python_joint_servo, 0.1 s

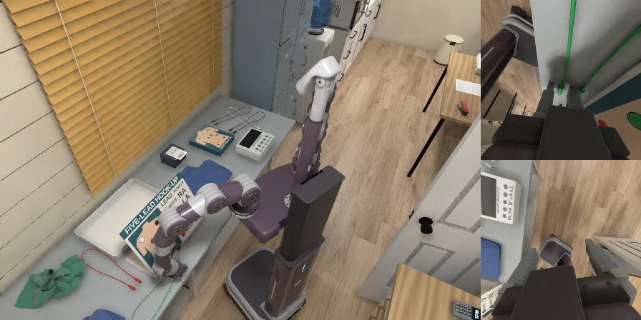R joints 55 -8 20 118 0 41 -13, 240 -441 1180, 9 -13 -99, -67 -74 3, 94. L joints 85 74 15 81 22 39 7, 141 478 798, 20 -46 -87, 92 38 1, 28. Torso joints 819. Base. Camera -571 760 2253, 54 -46 -70, -62 -78 4
right.servo_j([0.956, -0.138, 0.353, 2.052, 0.004, 0.716, -0.220])
right.gripper.move(0.094)
left.servo_j([1.476, 1.298, 0.261, 1.412, 0.392, 0.678, 0.115])
left.gripper.move(0.028)
torso.move(0.819)
base.move(0.000, 0.000, 0.000)

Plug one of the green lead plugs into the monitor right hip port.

left.servo_j([1.476, 1.298, 0.260, 1.412, 0.392, 0.679, 0.115])
left.gripper.move(0.000)
base.move(0.000, 0.000, -0.001)
